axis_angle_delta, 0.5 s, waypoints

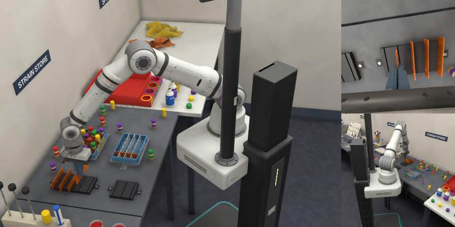R 329 559 79, 1 0 -100, 83 55 1, 1. Base. Camera -846 1051 1190, 63 -52 -57, -66 -75 -4

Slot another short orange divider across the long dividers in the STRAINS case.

position: 1.4 -8.7 1.1; rotation: 0.01 0.01 -1.00 31.3; gripper: 0.0
base: 0.0 0.0 0.0
